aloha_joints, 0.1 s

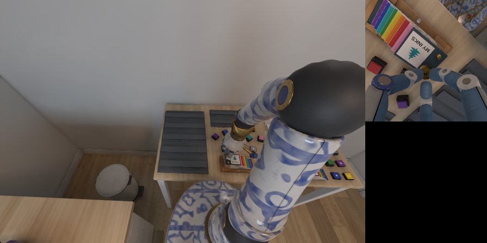R joints 11 12 1 138 -1 30 -108, 354 -54 92, 0 -1 -100, -16 99 0, 11, tips 0 -13 147, 12 7 146, -12 7 147. Torso joints 545. Base. Camera 16 153 743, 62 1 -78, 2 -100 0
[0.196, 0.212, 0.018, 2.410, -0.019, 0.521, -1.892, 0.08, 0.000, -0.013, 0.147, 0.012, 0.007, 0.146, -0.012, 0.007, 0.147, 0.545, 0.000, 0.000, 0.000]

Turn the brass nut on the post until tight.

[0.277, 0.212, 0.105, 2.413, -0.057, 0.518, -2.291, 0.07, 0.000, -0.013, 0.146, 0.012, 0.007, 0.146, -0.012, 0.007, 0.147, 0.545, 0.000, 0.000, 0.000]
